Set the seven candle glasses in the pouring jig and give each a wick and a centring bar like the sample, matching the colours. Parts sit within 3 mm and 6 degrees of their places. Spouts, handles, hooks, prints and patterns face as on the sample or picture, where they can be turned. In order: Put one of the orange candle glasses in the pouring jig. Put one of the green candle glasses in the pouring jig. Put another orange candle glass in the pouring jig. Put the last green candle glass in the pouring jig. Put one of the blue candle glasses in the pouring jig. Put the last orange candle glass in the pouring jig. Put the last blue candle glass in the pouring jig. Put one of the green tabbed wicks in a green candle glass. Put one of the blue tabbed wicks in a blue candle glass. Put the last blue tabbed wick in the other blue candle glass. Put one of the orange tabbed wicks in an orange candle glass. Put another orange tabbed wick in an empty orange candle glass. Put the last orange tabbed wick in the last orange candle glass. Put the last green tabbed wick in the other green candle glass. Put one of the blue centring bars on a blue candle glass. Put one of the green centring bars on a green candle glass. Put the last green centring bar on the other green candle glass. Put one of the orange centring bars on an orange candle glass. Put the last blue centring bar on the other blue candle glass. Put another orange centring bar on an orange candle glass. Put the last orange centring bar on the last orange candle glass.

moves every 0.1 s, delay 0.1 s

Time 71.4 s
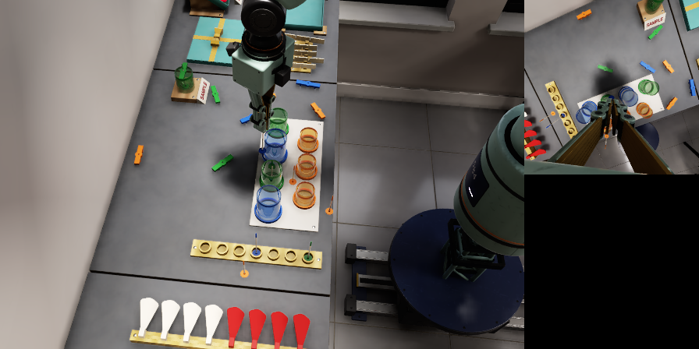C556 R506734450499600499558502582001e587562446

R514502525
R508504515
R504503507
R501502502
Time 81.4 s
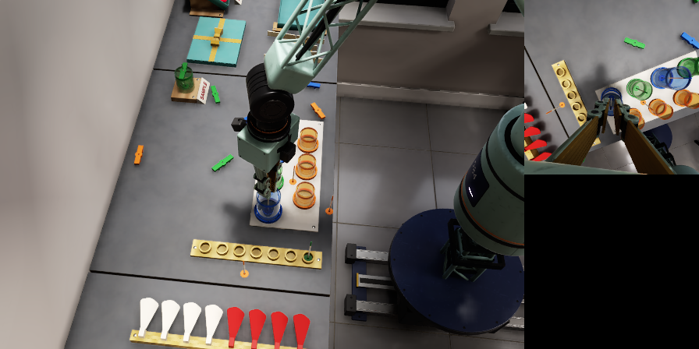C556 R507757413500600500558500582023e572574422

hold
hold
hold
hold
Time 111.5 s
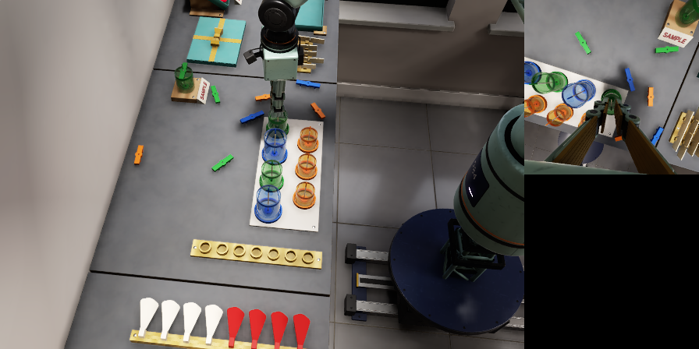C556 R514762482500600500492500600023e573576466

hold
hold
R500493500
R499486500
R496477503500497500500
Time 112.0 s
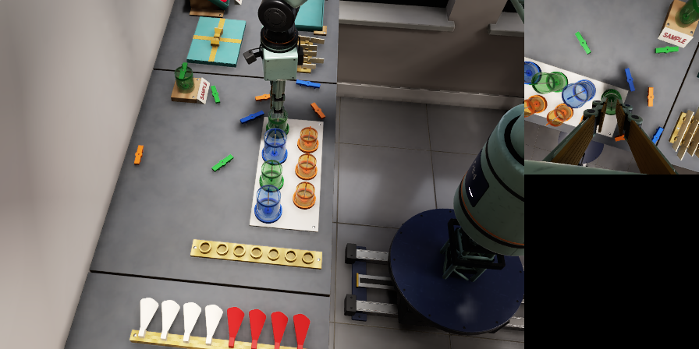C556 R513760482500600500492500600023e574575466

R491474506500493500510
R483481512500488500500
R476495516500484500500
R472516518500481500500
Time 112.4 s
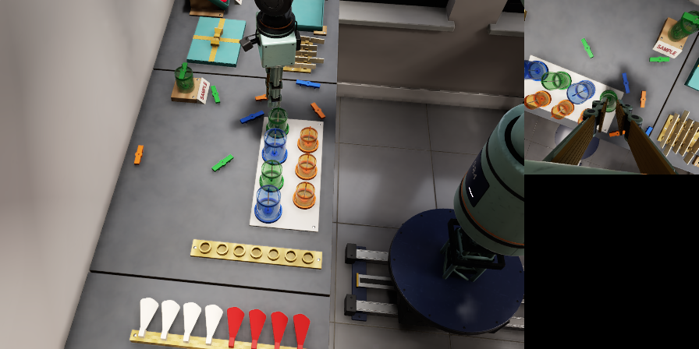C556 R510751485500600500482500598026e577572466

R473530517500481500500
R477542514500485500500
R483546511501489501500
R490542507501493502500
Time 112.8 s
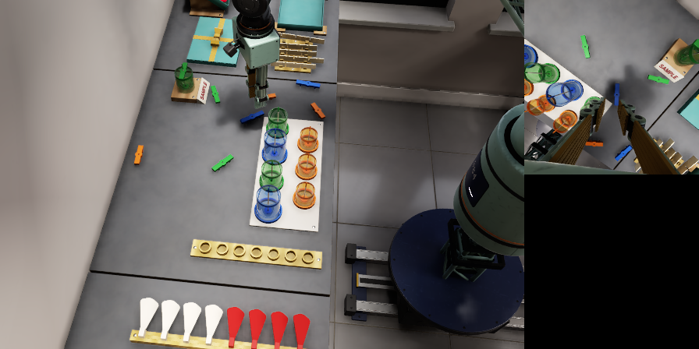C556 R498764492502600499456502590033e563587473

R495532503501496502500
R499519501
R500510500
hold
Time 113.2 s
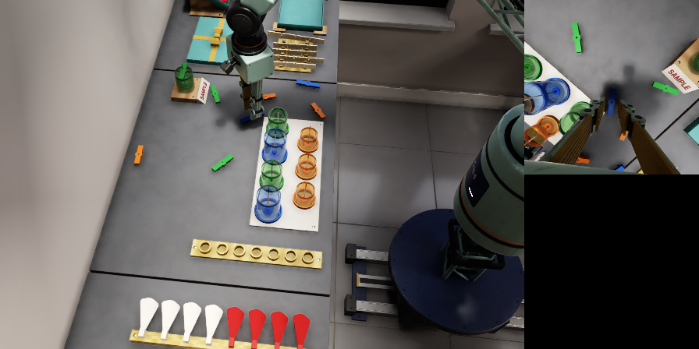C556 R496776494501600499451501587033e558593474

hold
hold
R500503500
R500507501
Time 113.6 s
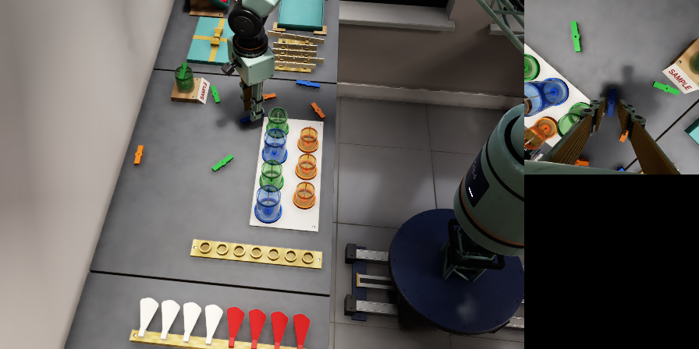C556 R496776494500600500451500587033e558594474

R500510501
R500511500500500501479
R500508500
R500505500500500500500
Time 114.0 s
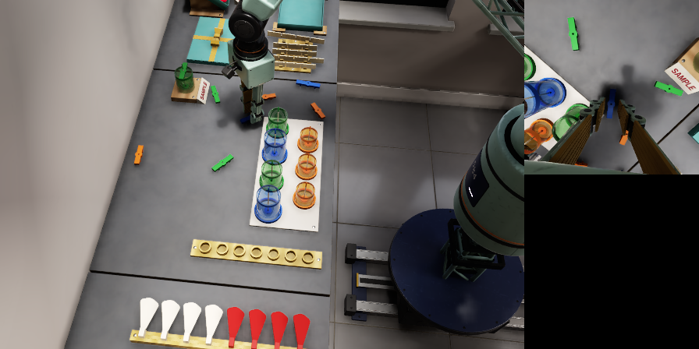C556 R496780494500600500451500587033e556596475

hold
hold
hold
hold
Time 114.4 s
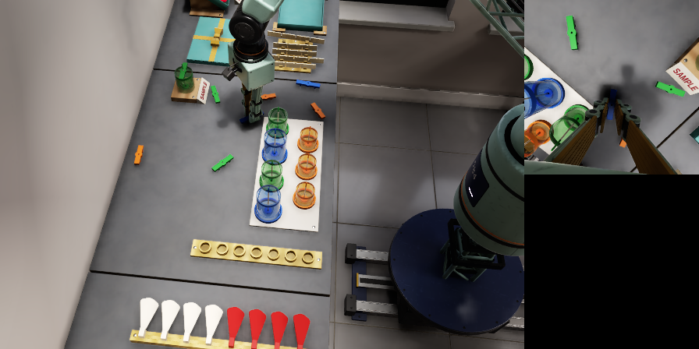C556 R496781494500600500451500587017e556596475

hold
R500494500
R500486499
R501472495500498500500
R502461490500496500500
R503454481500494499500
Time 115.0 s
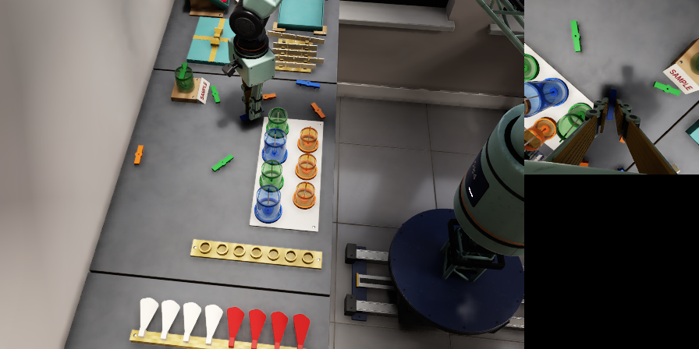C556 R496775493499600500451500587017e559592474

R504455472500491499500
R505462462500487499500
R507468456499485499500
R507475451499483498500
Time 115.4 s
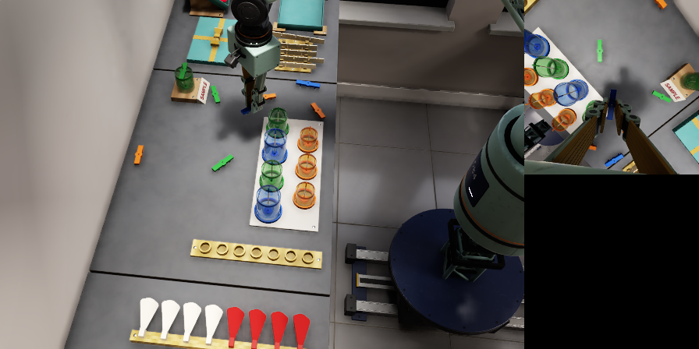C556 R498757482499600501440499580017e569579464

R508480448499482498500
R507485447499482499500
R508489446498482499500
R508493445498481499500
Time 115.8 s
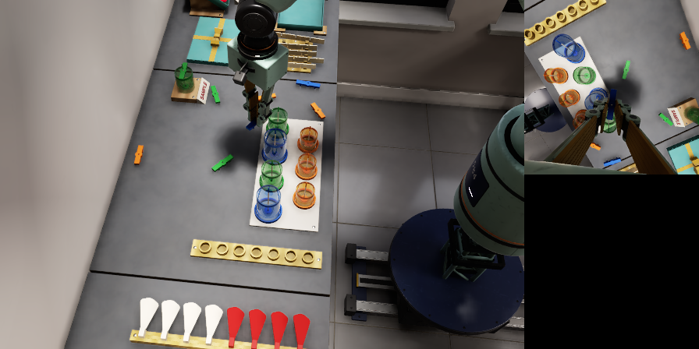C556 R501747458499600502419498559017e576570447

R508496444498481499500
R508499444498481499500
R508501445498481499500
R508503446498482499500
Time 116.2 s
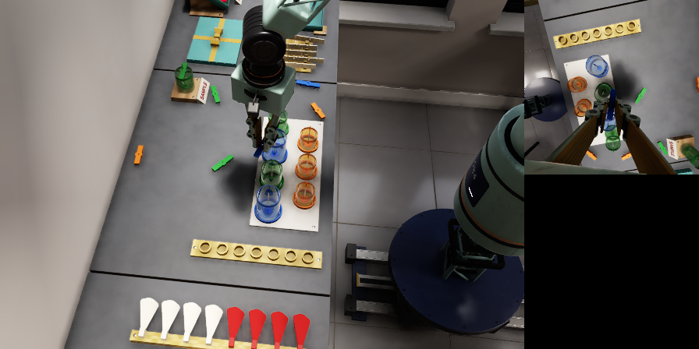C556 R505745435500600501406499535017e578568433

R507505450498484500500
R506506460498487500500
R505506471498490500500
R502505484498494499500
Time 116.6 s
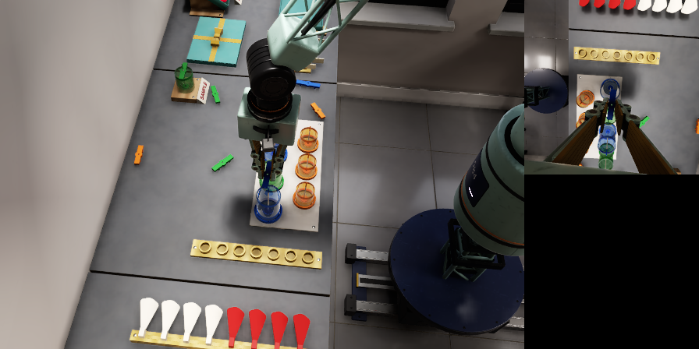C556 R508747416500600501401500513017e579568423

R500504493
R499503498499499500500
hold
hold
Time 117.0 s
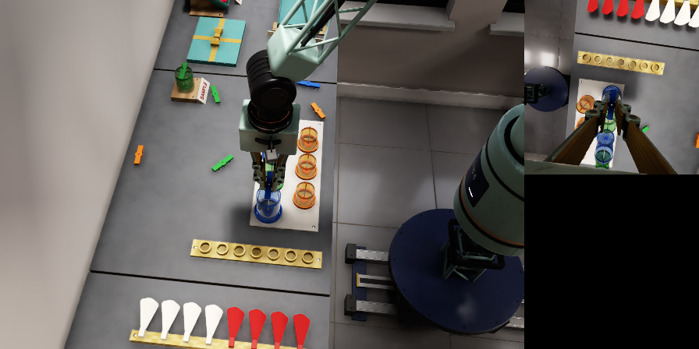C556 R508748413500600500400500509017e578569423

hold
R500502500
R500506501
R500511501
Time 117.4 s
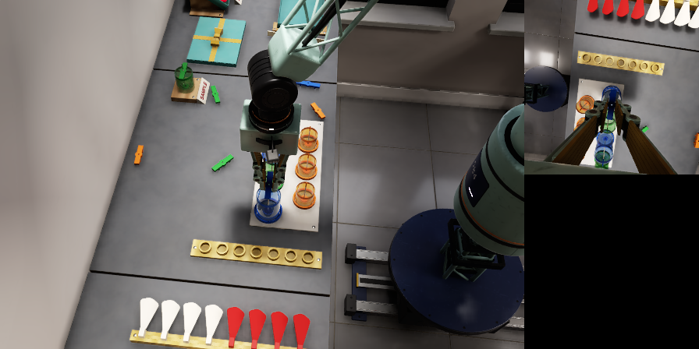C556 R508749413500600500400500509017e577570423

R500515501
R501517500
R500516500
R500514500
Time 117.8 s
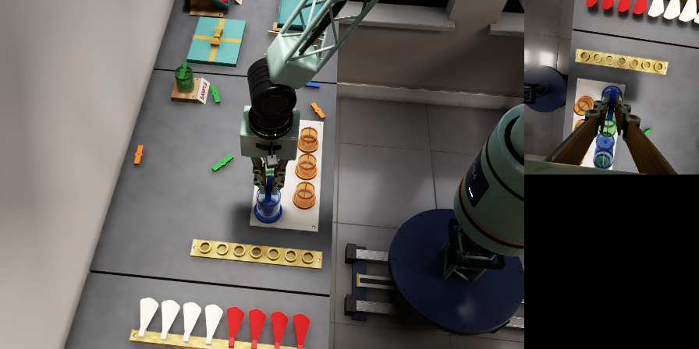C556 R508755413500600500400500509017e573573422

R500512500
R500508500
R500503500500500500513
R501501500
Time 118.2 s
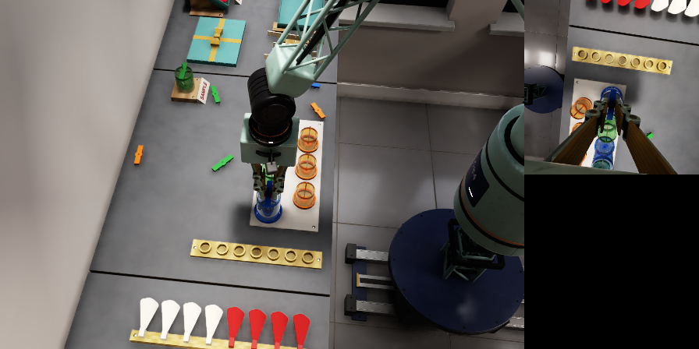C556 R508760413500600500400500509017e571575422

hold
hold
hold
hold
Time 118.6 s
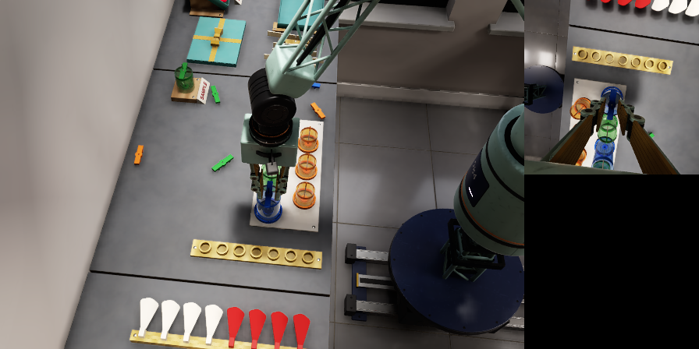C556 R508760413500600500400500509031e571575422

R500494500
R500486500500500500503
R498475502500501500500
R495471506500503500500
R487477515500508500500
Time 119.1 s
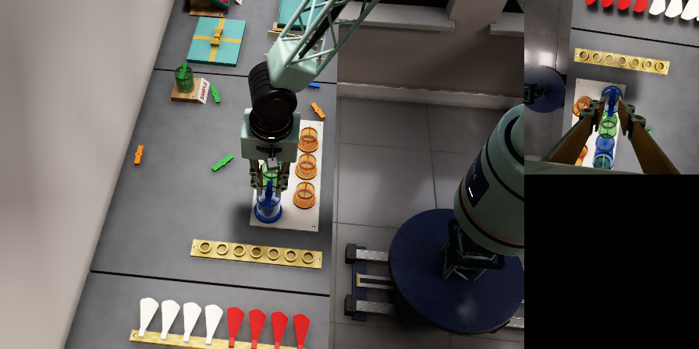C556 R508752414500600500401500510034e576570423

R479488524500513500500
R472504532499517499500
R470513535500519499500
R469521537500519500500
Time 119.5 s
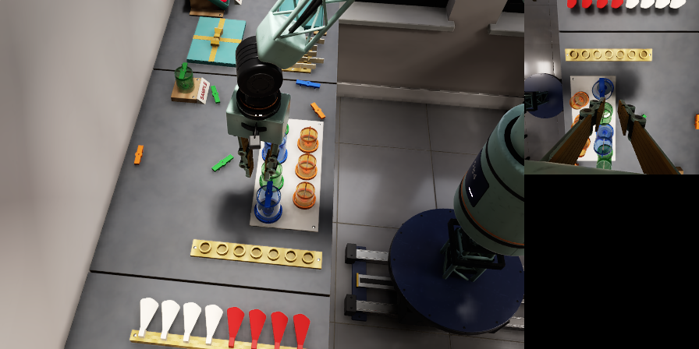C556 R500748422500600500404500527034e574572429

R470524536501519501500
R469528537501520502500
R469531535501519502500
R472533533501517502500
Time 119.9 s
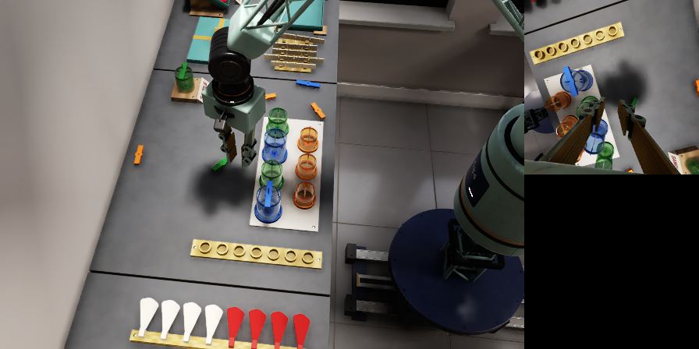C556 R486759439502600499417502556034e559586440

R476534530502515502500
R483532521502511502500
R489528513501507502500
R495518505501503502500
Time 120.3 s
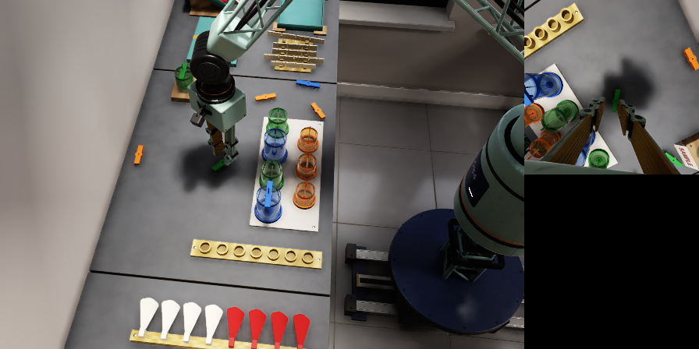C556 R477771450502600499429502570034e551595446

R498509501
R500503500
hold
hold
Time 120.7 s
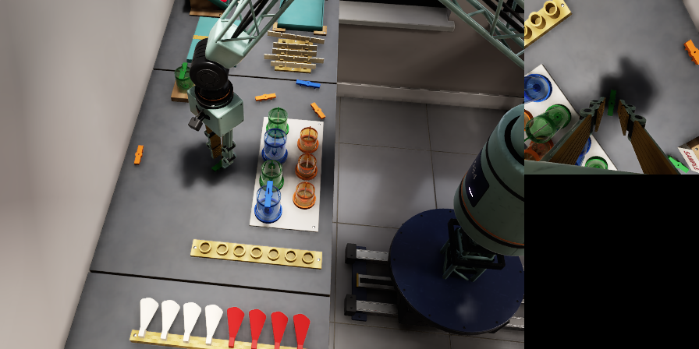C556 R476777451500600500431501572034e548599446

hold
R500503500
R500506501
R500510501
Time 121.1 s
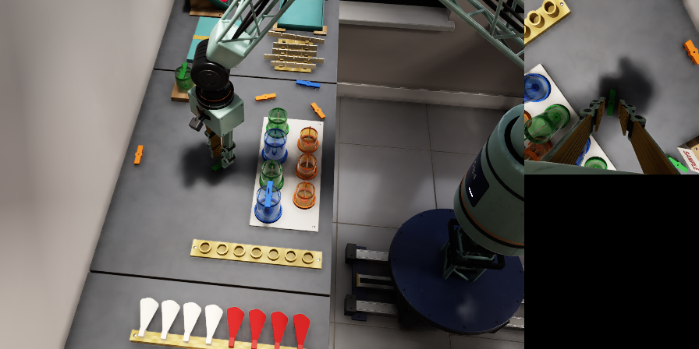C556 R476777451500600500431500572034e548599446

R500511500500500500479
R500509500
R500504500
hold
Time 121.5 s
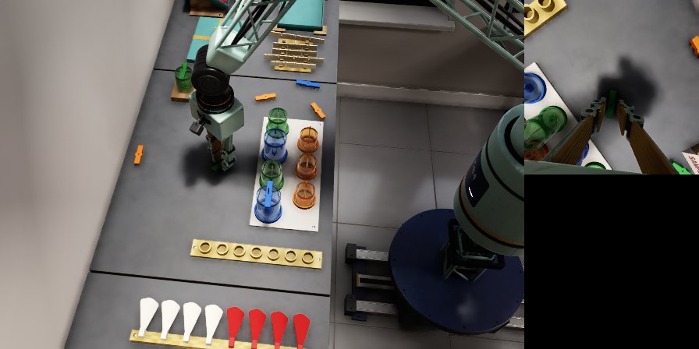C556 R476781452500600500431500572022e546602447

hold
hold
R500494500
R501486500
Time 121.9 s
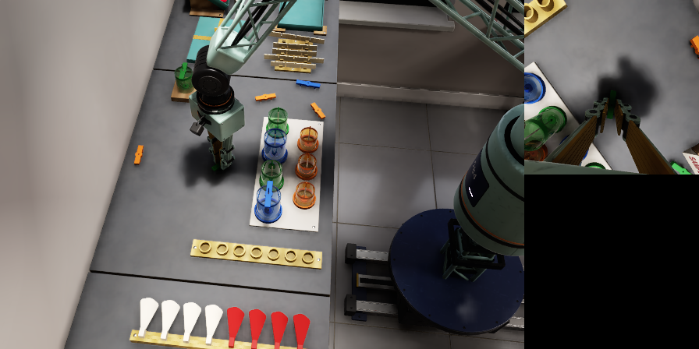C556 R476781452500600500431500572017e546601447

R506474497500497500500
R513467494500492500500
R523464490500487499500
R529466487500484499500
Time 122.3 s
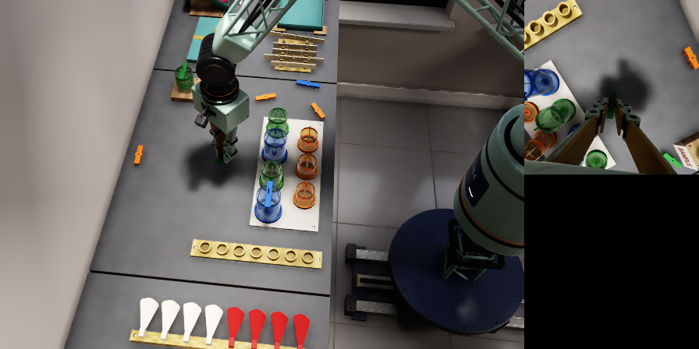C556 R481768449498600500423499564017e555590445

R531470485500482498500
R531473485500481498500
R531477486500481498500
R532480486500482498500
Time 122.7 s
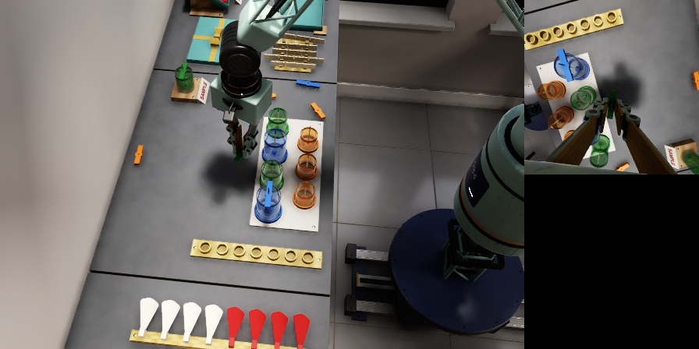C556 R494756443498600500409498541017e567577441

R532485486500482498500
R530490486499482497500
R526497488499484497500
R521502491499487498500
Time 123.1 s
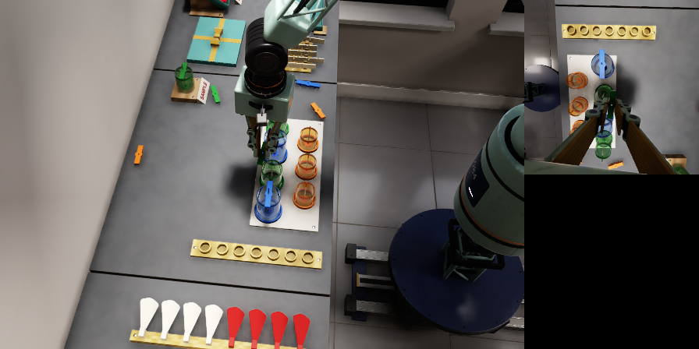C556 R507751438499600500401499517017e576570437

R513505494500492499500
R506504497
hold
hold
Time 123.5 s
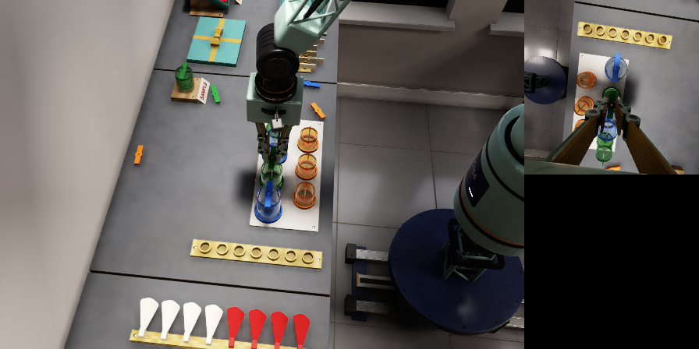C556 R511753436500600500400500510017e576570436

hold
R500503501
R500506501
R500511501
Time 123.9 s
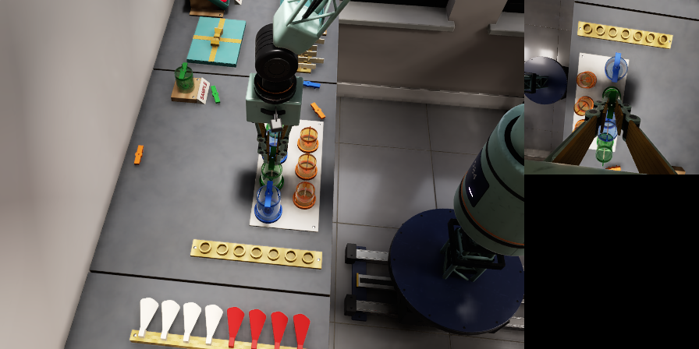C556 R510753436500600500400500510017e576570436

R500514500
R500517500
R500516500
R500514500
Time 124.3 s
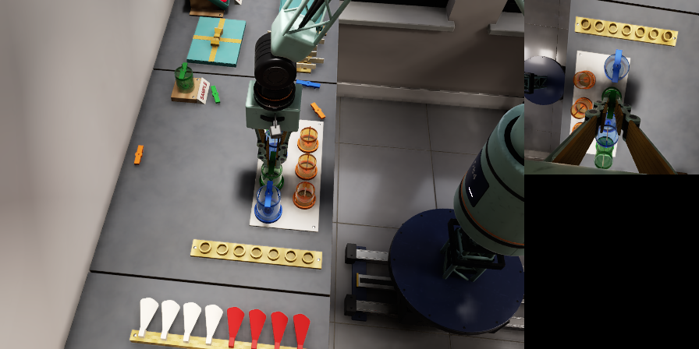C556 R510760436500600500400500510017e572573436

R500512500
R501508500
R500504500500500500512
hold
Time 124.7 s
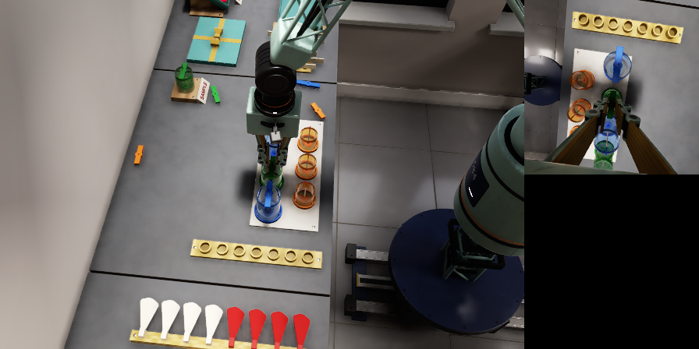C556 R511764436500600500400500510017e568576436

hold
hold
hold
hold
R500494500
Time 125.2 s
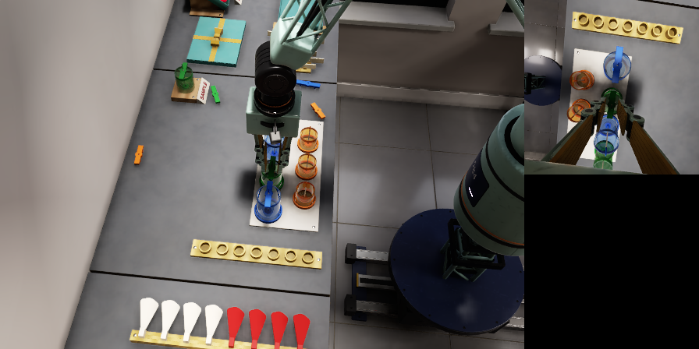C556 R510764436500600500400500510030e568576436

R500486500
R499475502500499500500
R496470507500499500495
R489478520500497500500
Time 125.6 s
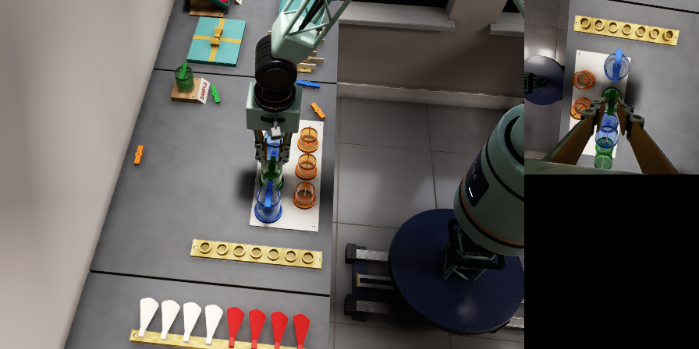C556 R510758437500600500400500509030e572573437

R482490533500495500500
R475503543500494499500
R473508548500493499500
R472511550500493500500
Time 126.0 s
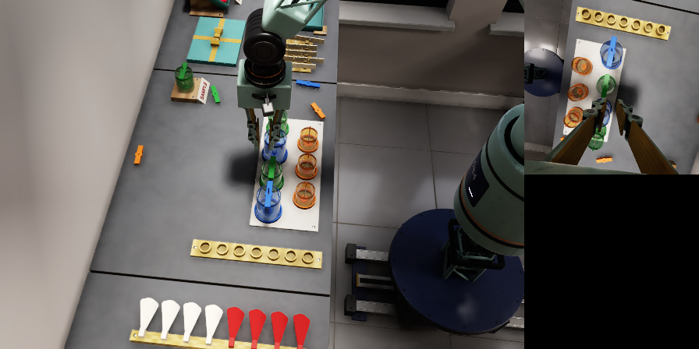C556 R502753451501600500400501502025e571575447

R473512550501493501500
R472513550501493502500
R472514549501492501500
R472515550502492501500
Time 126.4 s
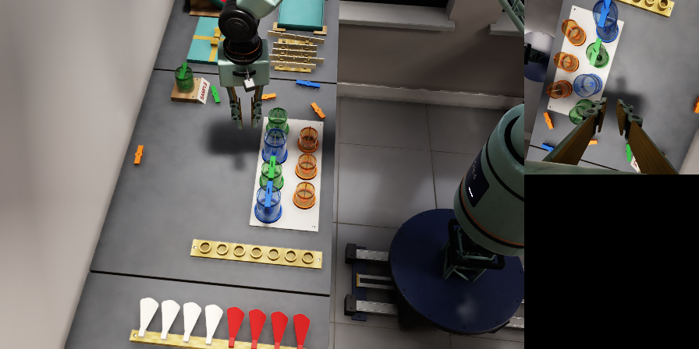C556 R490758472501600498400501491025e563584461

R472516549502493502500
R473517549502493502500
R473518549502493502500
R474521546502493502500
